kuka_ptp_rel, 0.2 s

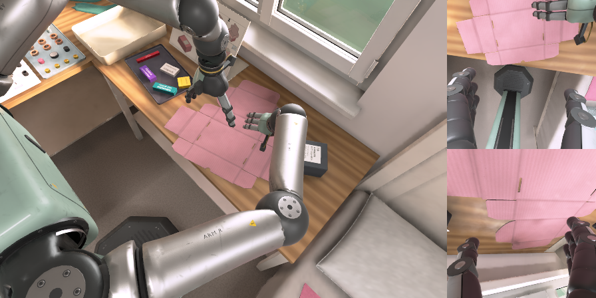R joints 79 27 -92 64 -51 1 8, 731 -106 909, 33 37 -87, -50 85 18, 126, tips 0 -75 145, 23 74 147, 0 74 147, -23 74 147. L joints 118 4 -104 83 -82 29 -98, 530 -26 1126, -1 -1 -100, 8 -100 1, 126, tips 0 76 145, 23 -74 147, 0 -74 147, -23 -74 147. Torso joints 778. Base. Camera 227 -364 1696, 36 33 -87, 72 -69 3

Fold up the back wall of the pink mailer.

R: PTP_REL {A1 -2.55, A2 -1.22, A3 -1.03, A4 -2.88, A5 2.95, A6 0.29, A7 -1.83}
L: PTP_REL {A1 -0.01, A2 2.30, A3 -5.30, A4 1.62, A5 6.67, A6 1.75, A7 14.14}
SET_torso({t1 1.4})
